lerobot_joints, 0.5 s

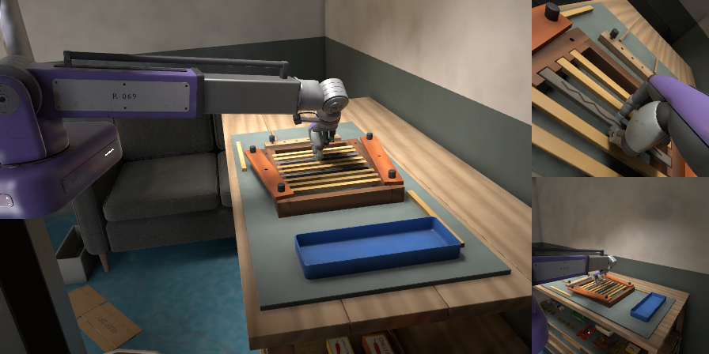R joints -26 81 199 38 -76 -87, 609 400 54, 0 0 -100, -27 96 0, 0, tips 15 36 121, 16 59 122, 6 32 77, -8 29 70, -16 30 61. Torso joints 686. Base. Camera 663 -749 521, -16 90 -41, 99 14 -7
{"j1.pos": -26.2, "j2.pos": 80.6, "j3.pos": 199.3, "j4.pos": 37.5, "j5.pos": -75.9, "j6.pos": -87.5, "grip.pos": 0, "thumb_x.pos": 14.9, "thumb_y.pos": 35.6, "thumb_z.pos": 121.3, "index_x.pos": 16.1, "index_y.pos": 59.4, "index_z.pos": 121.6, "middle_x.pos": 6.5, "middle_y.pos": 32.3, "middle_z.pos": 76.7, "ring_x.pos": -7.9, "ring_y.pos": 29.2, "ring_z.pos": 70.0, "little_x.pos": -16.3, "little_y.pos": 30.0, "little_z.pos": 60.6, "t1.pos": 686.1, "forward.pos": 0.0, "left.pos": 0.0, "turn_left.pos": 0.0}

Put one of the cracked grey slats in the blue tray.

{"j1.pos": -25.6, "j2.pos": 83.5, "j3.pos": 193.7, "j4.pos": 37.2, "j5.pos": -78.5, "j6.pos": -86.1, "grip.pos": 0, "thumb_x.pos": 16.9, "thumb_y.pos": 49.4, "thumb_z.pos": 116.4, "index_x.pos": 18.1, "index_y.pos": 47.0, "index_z.pos": 117.8, "middle_x.pos": 6.5, "middle_y.pos": 31.4, "middle_z.pos": 71.5, "ring_x.pos": -7.8, "ring_y.pos": 28.5, "ring_z.pos": 63.6, "little_x.pos": -16.6, "little_y.pos": 31.0, "little_z.pos": 57.8, "t1.pos": 686.1, "forward.pos": 0.0, "left.pos": 0.2, "turn_left.pos": 0.0}
